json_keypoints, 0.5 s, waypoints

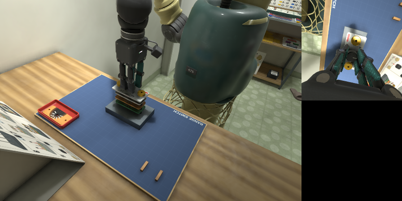R 600 -1 948, 0 0 -100, 98 18 0, 26. Camera 927 346 1291, -59 -47 -65, -68 73 10
{"arm": {"points": [599.9, -1.3, 1068.2, 577.6, -5.3, 948.1, 623.0, 3.1, 948.3]}}

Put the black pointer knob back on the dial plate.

{"arm": {"points": [600.1, -1.2, 1055.3, 590.4, -3.0, 935.2, 610.6, 0.6, 935.3]}}
